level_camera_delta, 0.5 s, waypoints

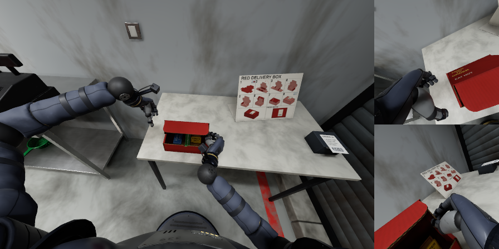R 111 513 381, -28 38 88, 92 -17 37, 0, tips 15 38 124, 18 54 126, 4 51 125, -13 50 121, -28 49 109. L -159 428 414, 19 97 -18, 1 -19 -98, 72, tips 15 -3 124, 21 -91 126, 4 -90 125, -13 -91 122, -28 -92 108. Base. Camera 646, 0 75 66, 100 0 0

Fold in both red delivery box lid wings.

R501502499499499500501t500518493i502483493m500499500r500500500l500501500 L574489500480521522501t500501500i500500500m500500500r500500500l500500500 B500500501
